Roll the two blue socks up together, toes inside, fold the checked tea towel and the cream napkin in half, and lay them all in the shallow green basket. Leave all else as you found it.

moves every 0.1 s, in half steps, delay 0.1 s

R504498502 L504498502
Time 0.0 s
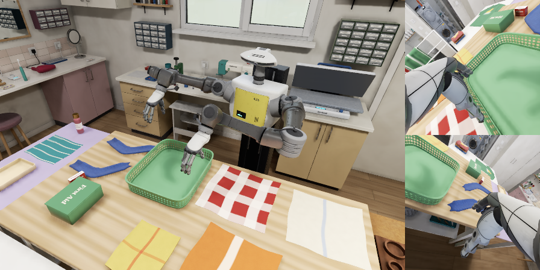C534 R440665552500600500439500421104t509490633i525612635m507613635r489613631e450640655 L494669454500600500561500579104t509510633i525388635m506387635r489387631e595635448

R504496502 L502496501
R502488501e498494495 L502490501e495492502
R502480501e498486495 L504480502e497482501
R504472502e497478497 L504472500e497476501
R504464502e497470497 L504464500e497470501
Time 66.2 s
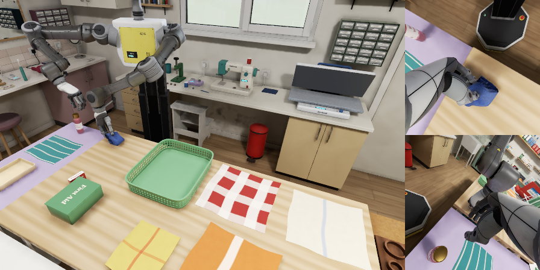C534 R323657564501600500594499466037t514524634i525577635m507578635r489578631e252569634 L374688537547572449549430447015t516466634i525435636m506433635r489435631e438595551

L497490507t500501500i500497500
L499490506501500503500t500501500i500499500m500499500r500497500
L499486506503500503500t499505500i500496500m500495500r500494500
L500484504506500505500t499508500i500492500m500492500r500491500
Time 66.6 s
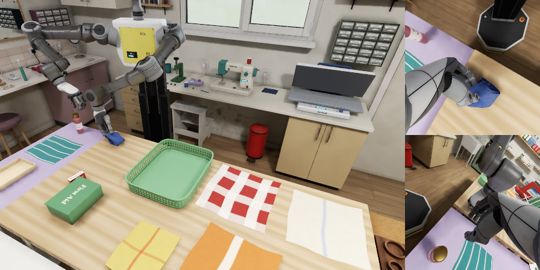C534 R323657564501600500594499466037t514524634i525577635m507578635r489578631e252569634 L373686538547573449549431447022t515468634i525430635m506431635r489431631e438595551

L501484503506500507500t498510500i500490500m500490500r500489500
L501482503506500507500t498510500i500490500m500490500r500490500
L501480503508500506500
L503482503508500506500
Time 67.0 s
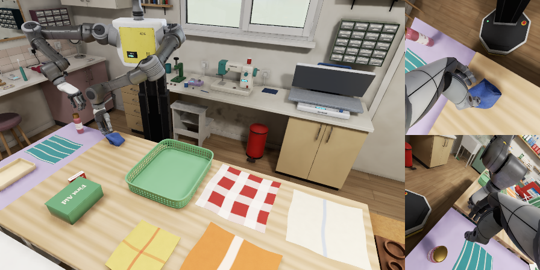C534 R323657564501600500594499466037t514524634i525577635m507578635r489578631e252569634 L372683539543577453553437443046t514480634i525418635m507418635r489417631e442593549

L504482502507500508500t500501500
L503482499507498508500
L503482497509498509500
L504480495512498512500
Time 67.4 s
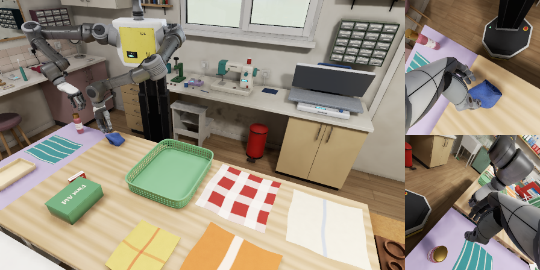C534 R323657564501600500594499466037t514524634i525577635m507578635r489578631e252569634 L372679539538582458556443440050t513482634i525417635m507416635r489416631e447592548

L511482485516494518500
L513484477519492522500
L517488468520490524500
L520492465522488525500
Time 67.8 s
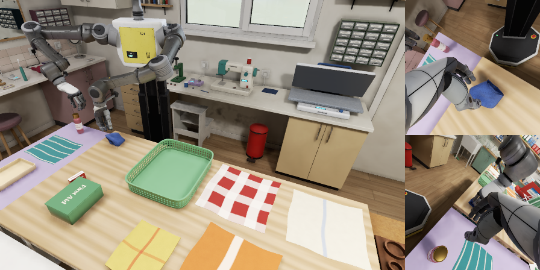C534 R323657564501600500594499466037t514524634i525577635m507578635r489578631e252569634 L373676536529590469564457437050t513482634i525416635m507416635r489416631e454592547

L521494463522488525500
L518492464522488525500
L520494465522488525500e534522507
L520494465521488527500
